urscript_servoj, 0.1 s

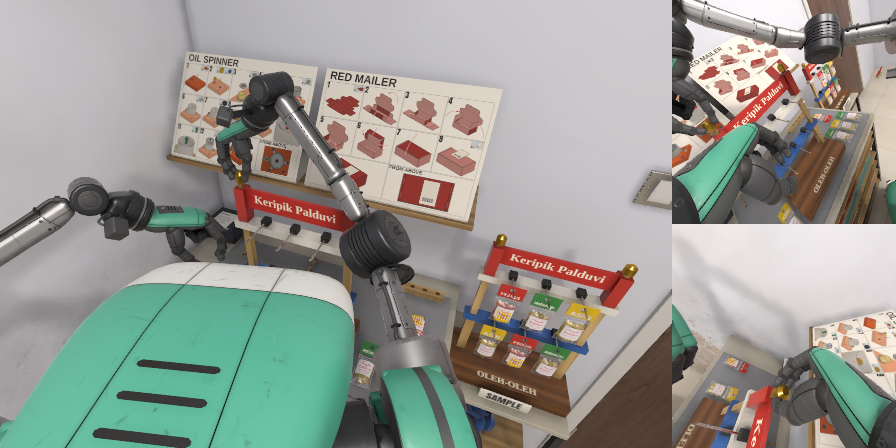R joints 110 1 -49 46 75 -93 -5, 569 44 475, 0 -1 -100, 63 77 0, 16, tips 14 30 125, 24 59 125, 6 63 125, -10 43 56, -22 42 51. L joints 121 65 -88 115 126 -61 -8, 399 98 385, -3 -24 -97, -46 87 -20, 26, tips 15 -27 124, 23 -67 126, 7 -67 126, -10 -40 66, -21 -39 59. Torso joints 290. Base. Camera -133 -67 841, 80 -12 -59, -13 -99 3
servoj([1.9160, 0.0189, -0.8556, 0.8100, 1.3045, -1.6298, -0.0928]) # right
rq_move(214) # right
set_thumb([0.014, 0.030, 0.125]) # right
set_index([0.024, 0.059, 0.125]) # right
set_middle([0.006, 0.063, 0.125]) # right
set_ring([-0.010, 0.043, 0.056]) # right
set_little([-0.022, 0.042, 0.051]) # right
servoj([2.1034, 1.1377, -1.5305, 2.0105, 2.2066, -1.0695, -0.1402]) # left
rq_move(187) # left
set_thumb([0.015, -0.027, 0.124]) # left
set_index([0.023, -0.067, 0.126]) # left
set_middle([0.007, -0.067, 0.126]) # left
set_ring([-0.010, -0.040, 0.066]) # left
set_little([-0.021, -0.039, 0.059]) # left
set_torso([0.290])
set_base([0.000, 0.000, 0.0000])

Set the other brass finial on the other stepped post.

servoj([1.9120, 0.0177, -0.8573, 0.8124, 1.3034, -1.6309, -0.0907]) # right
rq_move(255) # right
set_thumb([0.014, 0.038, 0.123]) # right
set_index([0.023, 0.057, 0.125]) # right
set_middle([0.006, 0.058, 0.123]) # right
set_ring([-0.011, 0.042, 0.056]) # right
set_thumb([0.015, -0.027, 0.125]) # left
set_little([-0.022, -0.039, 0.059]) # left
set_base([0.000, 0.000, -0.0001])
